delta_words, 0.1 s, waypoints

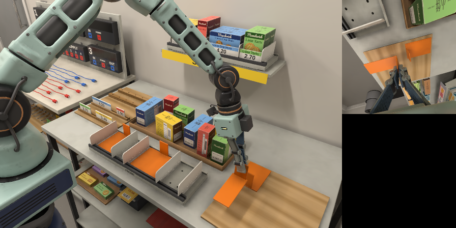R 208 531 569, 26 95 -17, 62 -3 78, 3. Base. Camera 665, 0 52 85, 100 1 0

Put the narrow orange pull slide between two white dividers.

R left 49 up 9 away 38 tipnear 2 tipleft 1 close 3 B500500500
